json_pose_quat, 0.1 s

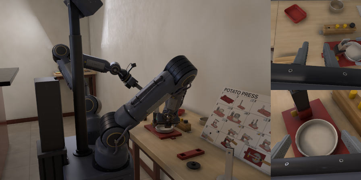R 435 45 50, 27 72 -64, 94 -35 0, 108. L 405 256 213, 75 -14 -65, -18 -98 0, 31. Base. Camera -206 -1024 500, 39 90 -20, 91 -40 -2
{"right": {"position": [0.435, 0.045, 0.050], "rotation": [0.241, -0.745, -0.516, -0.349], "gripper": 0.108}, "left": {"position": [0.405, 0.256, 0.213], "rotation": [0.040, 0.904, -0.081, 0.419], "gripper": 0.031}, "base": [0.000, 0.000, 0.000]}

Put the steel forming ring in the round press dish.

{"right": {"position": [0.428, 0.017, 0.075], "rotation": [0.236, -0.753, -0.504, -0.351]}, "left": {"position": [0.447, 0.229, 0.198], "rotation": [0.027, 0.904, -0.058, 0.422], "gripper": 0.048}}
